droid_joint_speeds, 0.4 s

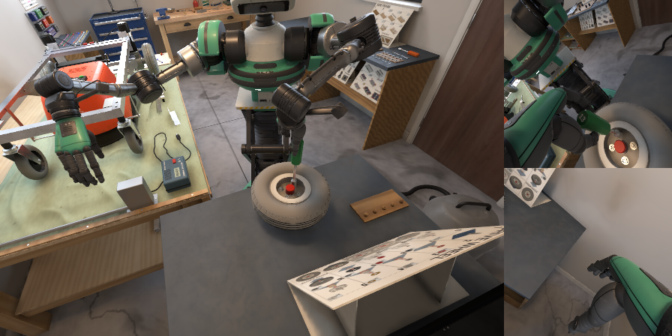R joints 64 52 -23 66 72 -87 -29, 584 -437 280, 0 0 -100, 89 46 0, 95, tips 15 -8 124, 21 102 126, 4 102 125, -12 103 122, -27 100 104. L joints 113 14 -118 60 139 -111 -144, 471 101 255, 1 0 -100, 99 -10 1, 30, tips 13 -26 124, 25 -72 125, 6 -69 125, -10 -43 56, -22 -41 51. Torso joints 319. Base. Camera 1016 50 690, -72 -11 -69, -8 99 -7

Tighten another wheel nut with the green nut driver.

[-0.01, 0.00, 0.00, 0.00, 0.00, 0.01, -0.01, 0.01, 0.000, 0.000, 0.000, 0.000, 0.000, 0.000, 0.000, 0.000, 0.000, 0.000, 0.000, 0.000, 0.000, 0.000, 0.000, -0.09, 0.72, 0.32, 0.57, 0.15, 0.95, 1.85, 0.60, 0.001, 0.006, 0.000, -0.002, 0.000, 0.000, 0.000, -0.005, 0.000, 0.000, 0.005, 0.013, 0.000, 0.003, 0.015, 0.004, 0.000, 0.000, 0.000]
